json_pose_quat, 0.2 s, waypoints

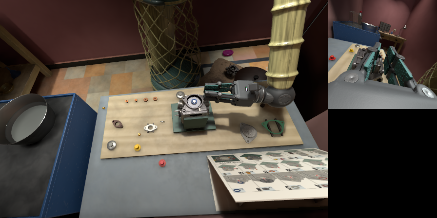R 654 -525 187, -82 -57 -1, -57 82 0, 20. Camera 785 -843 670, -39 29 -87, 74 67 -10
{"arm": {"position": [0.654, -0.525, 0.187], "rotation": [0.673, 0.212, -0.677, 0.209], "gripper": 0.020}}

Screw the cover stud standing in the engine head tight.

{"arm": {"position": [0.661, -0.519, 0.189], "rotation": [0.652, 0.245, -0.694, 0.182]}}
